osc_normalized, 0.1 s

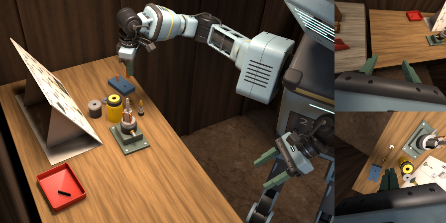R 113 -711 188, 0 0 -100, 96 27 0, 2. L 343 -127 226, 45 -55 -70, -78 -63 -1, 68. Base. Camera 1080 -54 1078, -65 -34 -68, -49 87 4

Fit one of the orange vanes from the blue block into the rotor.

[0.116, 0.109, 0.053, 0.005, -0.006, 0.179, 1.00, 0.000, 0.000, 0.000, 0.000, 0.000, 0.000, -0.24, 0.000, 0.000, 0.000]
